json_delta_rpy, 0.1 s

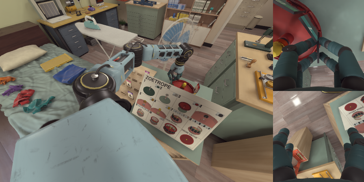R 418 -216 355, 0 0 -100, 0 100 0, 112, tips 19 -66 131, 19 66 131, -19 66 131, -19 -66 131. L 583 334 118, 2 0 -100, -25 97 -1, 0, tips 18 6 130, 19 -8 130, -19 -7 131, -19 7 131. Base. Head 59 54. Camera 93 63 624, 30 50 -81, 85 -52 0

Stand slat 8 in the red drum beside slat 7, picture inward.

{"left": {"position": {"x": -5.5, "y": -2.7, "z": 0.1}, "rotation": {"roll": 0.1, "pitch": -0.1, "yaw": 3.9}}}
